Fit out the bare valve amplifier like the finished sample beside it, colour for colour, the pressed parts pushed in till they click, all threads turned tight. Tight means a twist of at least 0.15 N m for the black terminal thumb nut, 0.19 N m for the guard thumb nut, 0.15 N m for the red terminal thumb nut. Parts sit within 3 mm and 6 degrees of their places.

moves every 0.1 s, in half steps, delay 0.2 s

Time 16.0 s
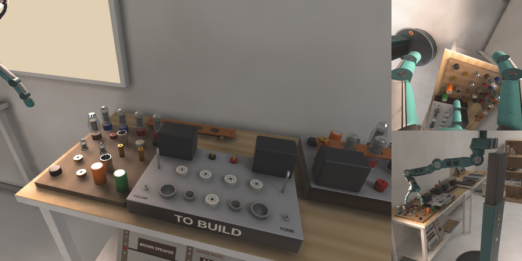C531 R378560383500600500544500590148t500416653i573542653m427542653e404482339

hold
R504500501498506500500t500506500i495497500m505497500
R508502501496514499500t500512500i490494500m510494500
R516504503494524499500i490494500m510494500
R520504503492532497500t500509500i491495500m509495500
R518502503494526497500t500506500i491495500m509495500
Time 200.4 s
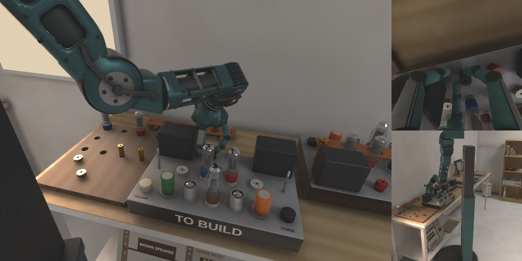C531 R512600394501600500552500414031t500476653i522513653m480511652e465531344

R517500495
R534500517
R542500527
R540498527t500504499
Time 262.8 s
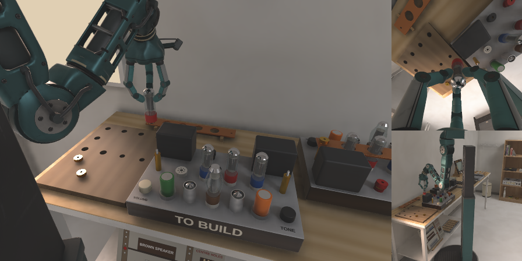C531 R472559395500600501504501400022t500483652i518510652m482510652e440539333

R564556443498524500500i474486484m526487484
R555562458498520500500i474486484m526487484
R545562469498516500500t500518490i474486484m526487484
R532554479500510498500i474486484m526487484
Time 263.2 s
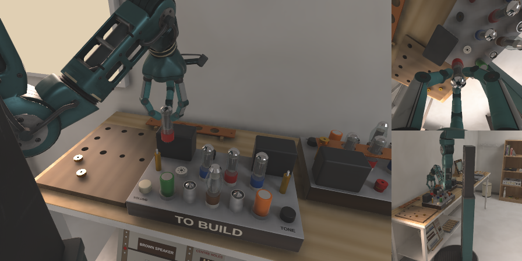C531 R485566379500600501485501401022t500483652i518510652m482510652e437540327

R518546487500506498500i474486484m526487484
R507532493i474487484m526487484
R502520498i474487484m526487484
Ri474487484m527487484
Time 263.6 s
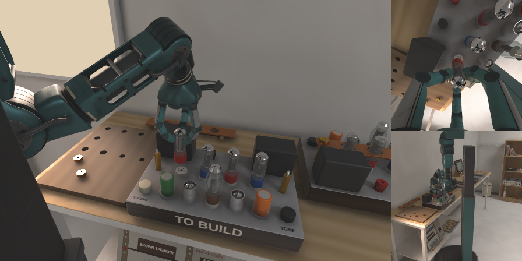C531 R492578374500600500477500403022t500483652i518510652m482510652e434540325

Ri473487484m527487484
Ri473487484m527487484
R500500500i473487484m527488484
Ri473487484m527488484
Ri473487484m527488484
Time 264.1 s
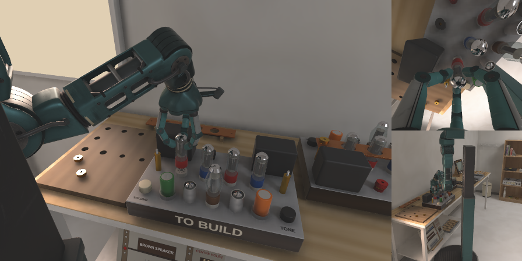C531 R493580374500600500476500403022t500483652i518510652m482510652e434540324

Ri473487484m527488484
Ri473487484m527488484
R500500500i473487484m527488484
R500504500i473487483m527488483
R500508498i473487483m527488483
R498512498i473487484m527488484
R498514500500502500500i473487484m527488484
R500514500i473487484m527488484
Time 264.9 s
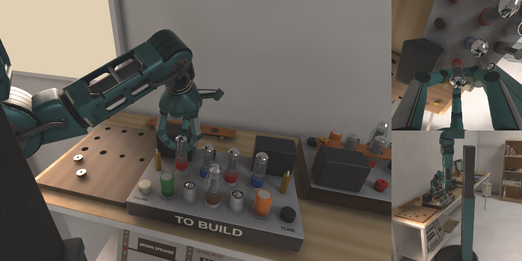C531 R493581374500600500476500403022t500483652i518510651m482510652e434540324

R500514500i473487484m527488484
R500518500t500518491i473487484m527488484
R498522500i473487484m527488484
R498524500i473487484m527489484
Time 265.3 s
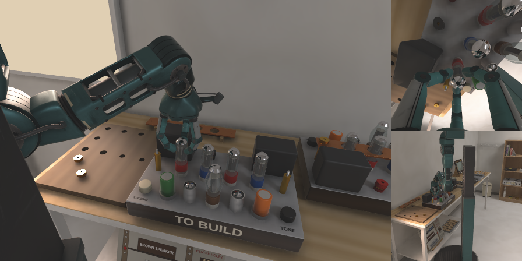C531 R493584374500600500476500403022t500483651i518510651m482510651e433540324

R498528498i473488484m527489484
Rt500519490m525486485
hold
R498520498
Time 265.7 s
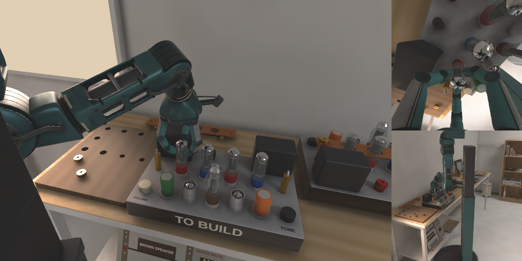C531 R493585374501600501476501403022t500483651i518510651m482510651e433540324

hold
R498518498t500515493i481489490m519489490
R498514498t500505498i493496497m507496497
R498510498t500499500i500500501m500500501
R498506498t500499500i501500500m499500500
R498502498t500498500i501501500m499501500
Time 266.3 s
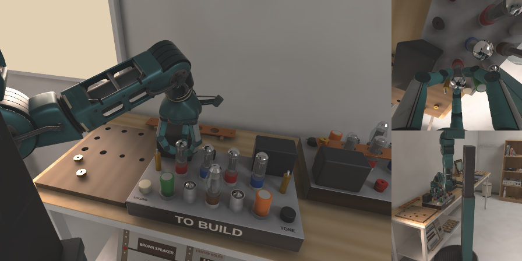C531 R493585374501600501476501403023t500483652i519511651m481511651e433540323

R500498498t500498499i501501499m499501499
Rt500493500i504502500m496502500
Rt500491500i505503500m494503500
Rt500493501i504502501m495503501
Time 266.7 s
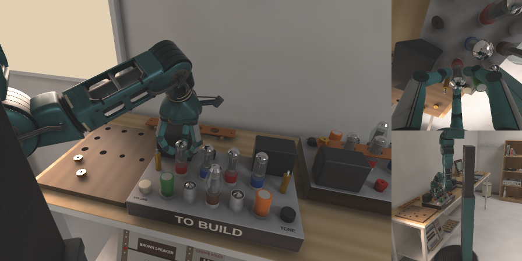C531 R493585374500600500476500403028t500480651i520512651m479512651e433540323

R500498502i501501501m498501501
R500490502m501500501
R500478500
R500458500
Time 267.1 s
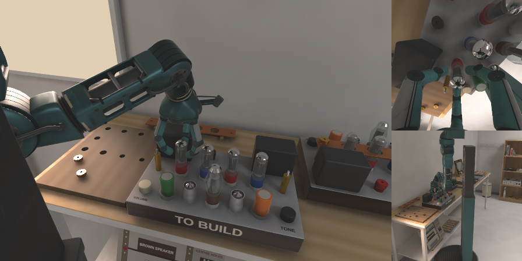C531 R493585374500600500476500403040t500472652i524514652m475515652e433540323

R500440502t500497500i503502500m498501500
R499442516t500491500i508504500m492504500
R500454536t500486500i512507500m488507500
R502474563t500483500i515509500m485509500
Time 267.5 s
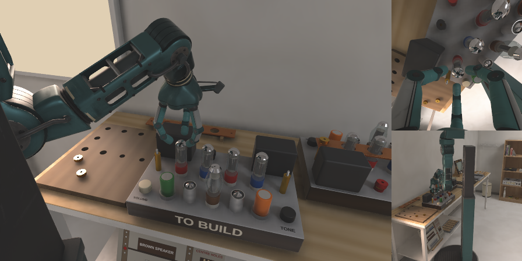C531 R493575374500600500475500403041t500471652i525514653m475514653e434540325

R505492586t500485500i514508500m486508500
R504508602t500491500
R505514608
R505516610
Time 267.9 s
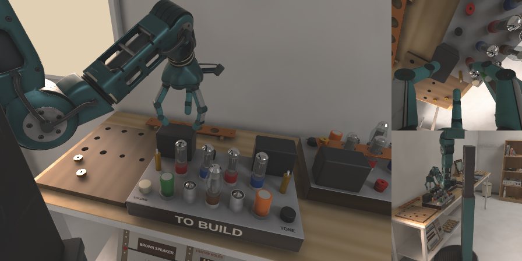C531 R493571389500600500476500403078t500452652i541523653m460523653e442539331

R505518610
R503520610
R505520608
R505520608
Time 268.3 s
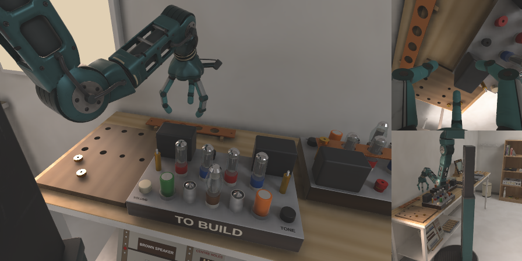C531 R495574413500600499476499403084t500450652i544525653m456525653e450536345

R506518604
R505518594502502498500
R503516582
R502512565
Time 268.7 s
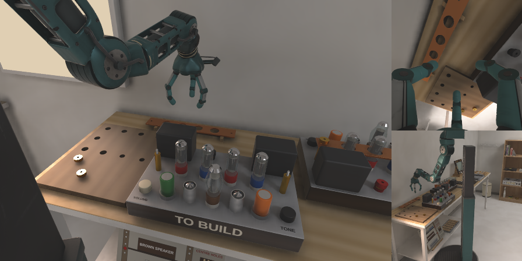C531 R496578436500600499476499403084t500450652i544525653m456525653e456528361

R504508549
R503506533
R501504520
hold
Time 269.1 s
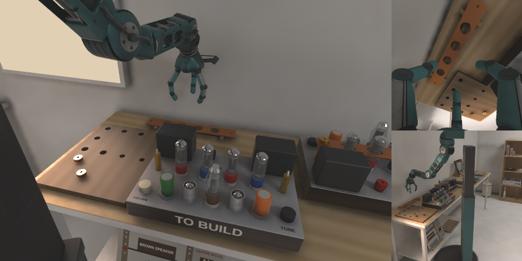C531 R496581449500600500475500403084t500450652i544525653m456525653e460518373

hold
hold
R502504500
R502516500e502512502
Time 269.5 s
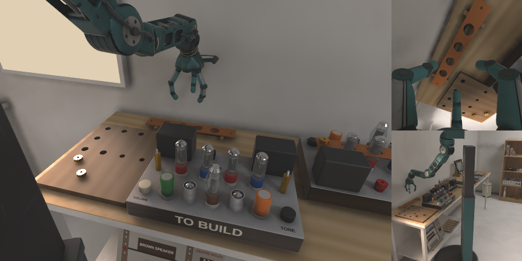C531 R496581451500600500475500403084t500450652i544525653m456525653e461516376

R500530500e502530500
R500544500e500540500
R500550500e502540502
R500546500e502540502
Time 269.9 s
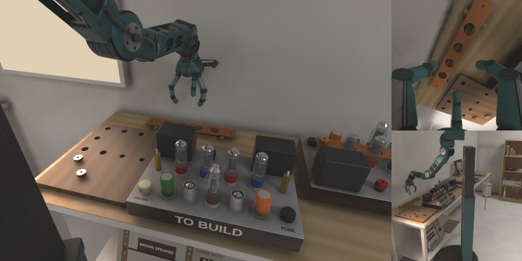C531 R497586451500600500475500403084t500450652i544525653m456525653e461519376

R500542500e500540500
R500538500e500540500
R500538500e500540500
R500538500e500540500
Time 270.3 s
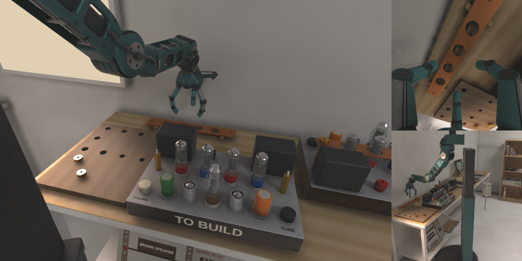C531 R497596451500600500475500403084t500450652i544525653m456525653e461528376

R500538500e500540500
R500532500e500540500
R500522500e500538498
hold
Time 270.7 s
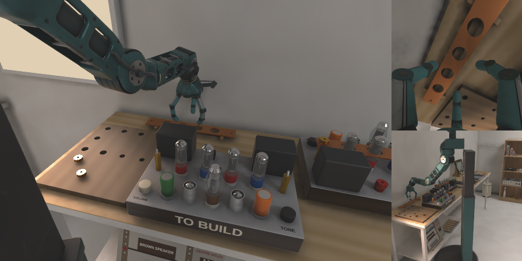C531 R497604451500600500475500403084t500450652i544525653m456525653e461536376

hold
hold
hold
hold
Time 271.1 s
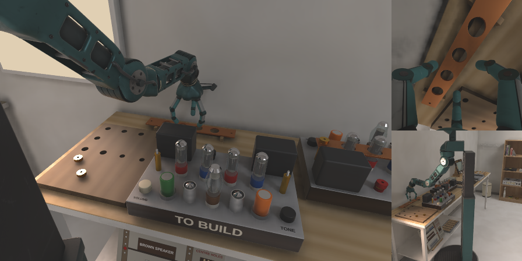C531 R497606451501600500475500403084t500450652i544525653m456525653e461541376

R498512500
R496524499
R496538499
R498544500t500503500i498499500m502499500
R500536500t500505500i496498500m504498500
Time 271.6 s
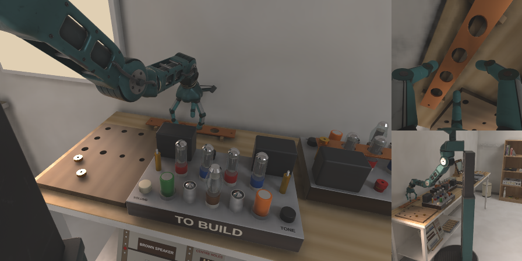C531 R496609451500600500475500403084t500450652i544525653m456525653e461541376

R500522500t500505500
R500510500t500505500i496497500m504497500
Rt500499500i496497500m504497500
Rt500499500i496497500m505497500
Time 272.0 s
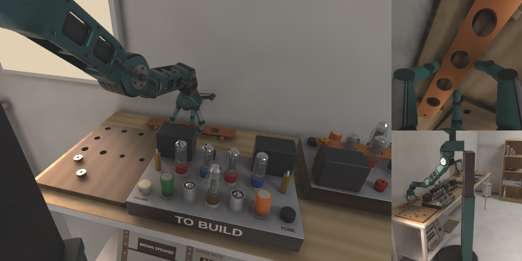C531 R496616451501600500475500403077t500453653i541524653m459524653e462539378

Ri496497500
Ri495497500m505497500
Rm500500499
Ri495497500
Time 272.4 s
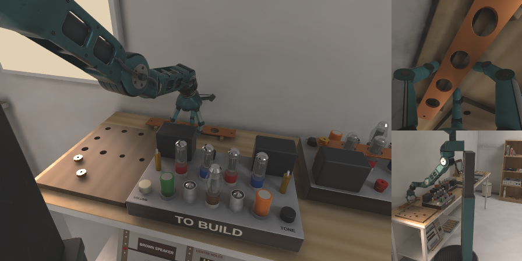C531 R496616450500600500475500403072t500452653i537521653m463521653e462539378

Ri495497500
hold
Ri494497499
hold
Ri494496499
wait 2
Ri498499500
Rt500507499i491495497m507496499
Rt500514498i483490494m516491497
Rt500519496i476486490m521488493
Rt500519496i478487492m517490495
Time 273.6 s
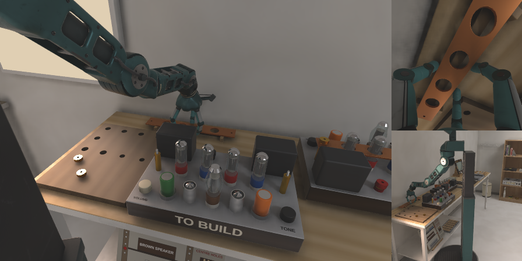C531 R496616450501600500475500403069t500452653i534519653m464521652e462539378

Rt500521496i482489493
Ri487491495m511493497
R500490500i488491496m509493497e502488502
R500478500i488491495m509492496e502476502
